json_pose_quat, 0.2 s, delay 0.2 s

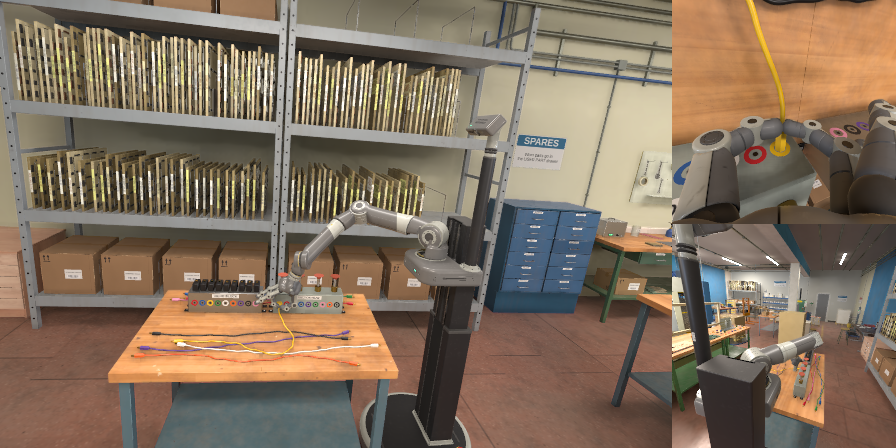R 765 -101 56, 37 -6 -93, 93 -2 37, 0, tips 0 -14 159, 30 113 166, 0 8 162, -30 113 166. Base. Camera 830 1588 925, -18 -95 -24, -98 16 8
{"arm": {"position": [0.765, -0.101, 0.056], "rotation": [0.155, 0.704, 0.684, 0.114], "gripper": 0.000, "thumb": [0.000, -0.014, 0.159], "index": [0.030, 0.113, 0.166], "middle": [0.000, 0.008, 0.162], "ring": [-0.030, 0.113, 0.166]}, "base": [0.000, 0.000, 0.000]}

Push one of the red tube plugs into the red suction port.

{"arm": {"position": [0.759, -0.095, 0.071], "gripper": 0.017, "thumb": [0.000, -0.022, 0.158], "index": [0.030, 0.125, 0.157], "middle": [0.000, 0.019, 0.160], "ring": [-0.030, 0.125, 0.157]}}
